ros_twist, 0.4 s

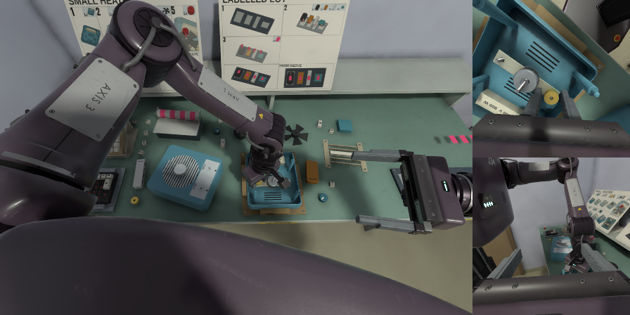R 309 -169 363, -4 98 -21, 100 5 5, 110. L 414 9 46, 0 0 -100, -73 68 0, 34. Base. Camera 119 12 703, 49 12 -86, 24 -97 0

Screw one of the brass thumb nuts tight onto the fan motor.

right_twist: {linear: {x: 0.001, y: 0.002, z: 0.000}, angular: {x: 0.00, y: 0.00, z: 0.00}}
right_gripper: {position: 0.110}
left_twist: {linear: {x: 0.002, y: 0.002, z: 0.001}, angular: {x: 0.00, y: 0.00, z: 2.23}}
left_gripper: {position: 0.034}
cmd_vel: {linear: {x: 0.000, y: 0.000}, angular: {z: 0.000}}
